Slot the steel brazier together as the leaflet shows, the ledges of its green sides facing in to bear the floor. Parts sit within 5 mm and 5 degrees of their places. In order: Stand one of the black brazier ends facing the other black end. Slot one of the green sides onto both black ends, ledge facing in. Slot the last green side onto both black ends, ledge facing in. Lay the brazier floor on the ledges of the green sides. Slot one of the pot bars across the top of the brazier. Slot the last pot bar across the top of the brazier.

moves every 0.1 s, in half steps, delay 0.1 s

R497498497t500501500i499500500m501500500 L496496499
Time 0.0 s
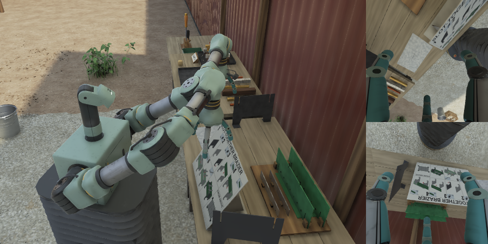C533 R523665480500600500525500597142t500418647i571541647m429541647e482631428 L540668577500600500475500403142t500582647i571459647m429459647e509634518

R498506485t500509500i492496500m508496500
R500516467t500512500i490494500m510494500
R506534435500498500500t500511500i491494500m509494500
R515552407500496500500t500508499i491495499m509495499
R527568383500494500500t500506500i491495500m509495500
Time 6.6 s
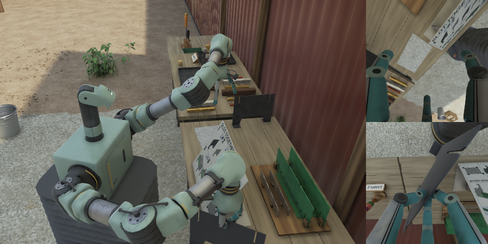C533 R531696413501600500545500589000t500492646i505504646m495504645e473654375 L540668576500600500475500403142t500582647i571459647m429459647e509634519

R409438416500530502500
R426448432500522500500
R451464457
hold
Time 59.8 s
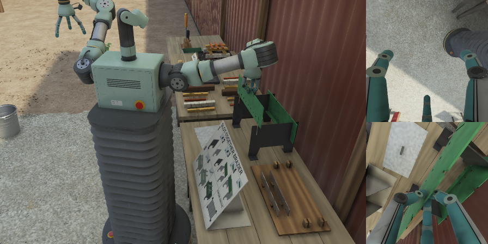C533 R586688618500600500599500517000t500491646i504504646m494504645e580610549 L340625682500600500598500482142t500582647i571459647m429459647e399591656

R495510497
R495516497
R496522495
R496528495
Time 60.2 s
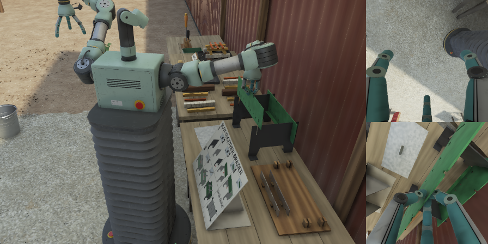C533 R586690618500600500598500518000t500491646i504504646m494504645e580612550 L339625682500600500598500482142t500582647i571459647m429459647e399591656

R497534496
R497536496
R497534496
R497532496
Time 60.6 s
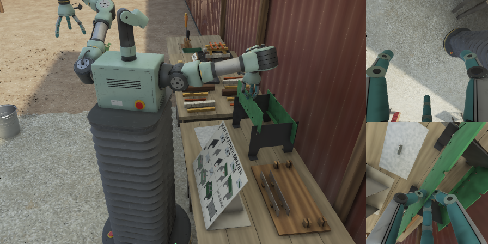C533 R586697618500600500598500518000t500491646i504504646m494504645e582615550 L339625682500600500598500482142t500582647i571459647m429459647e399591656

R495526497
R496522495
R496518495
R496516495
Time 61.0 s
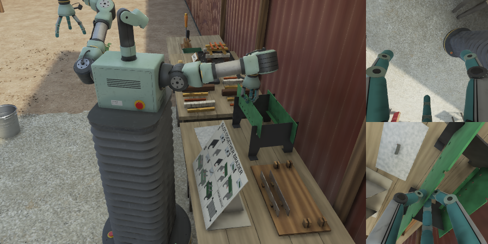C533 R586703618500600500598500518000t500491646i504504646m494504645e583619551 L340625682500600500598500482142t500582647i571459647m429459647e399591656

R497512496
R497506496
hold
hold
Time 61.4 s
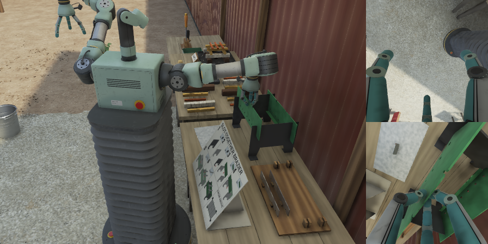C533 R586706618500600500598500518000t500491646i504504646m494504645e583622551 L339625682500600500598500482142t500582647i571459647m429459647e399591656

hold
hold
R496496495
R496504495
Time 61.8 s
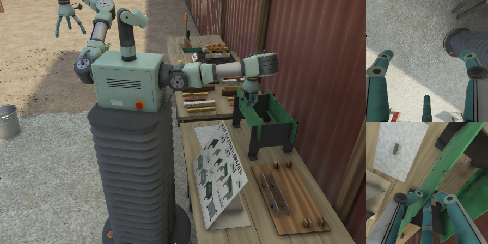C533 R586707618500600500598500518000t500491646i504504646m494504645e583622552 L339625682500600500598500482142t500582647i571459647m429459647e399591656

R497512496
R497518496
R497520496
R498520495
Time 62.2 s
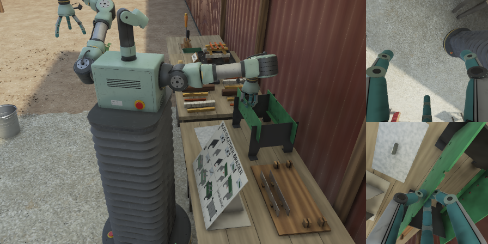C533 R586710618500600500598500518000t500491646i504504646m494504645e584624552 L339625682500600500598500482142t500582647i571459647m429459647e399591656

R497518494
R497516496
R497512496
R497508496
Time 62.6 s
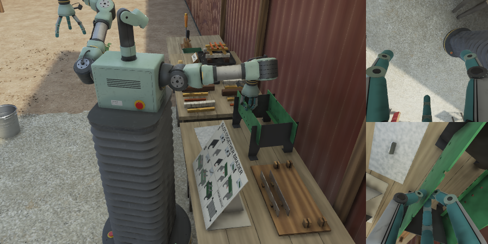C533 R586714618500600500598500518000t500491646i504504646m494504645e584627552 L340625682500600500598500482142t500582647i571459647m429459647e399591656

R497504494
R497500494
R496496495
hold
